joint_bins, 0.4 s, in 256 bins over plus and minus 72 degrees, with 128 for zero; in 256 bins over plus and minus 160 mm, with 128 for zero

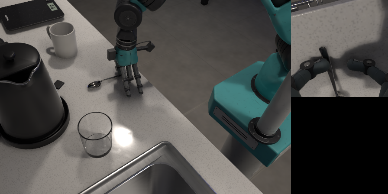R joints -49 38 104 -5 34 -119, 327 392 6, -1 9 -100, -99 15 2, 21, tips 0 -20 110, 19 86 108, 0 16 109, -19 82 112. Camera -186 723 603, 51 -43 -75, -59 -80 5

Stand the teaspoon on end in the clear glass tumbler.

128 130 128 128 126 127 48 128 130 126 128 128 128 128 128 128 128 128 128
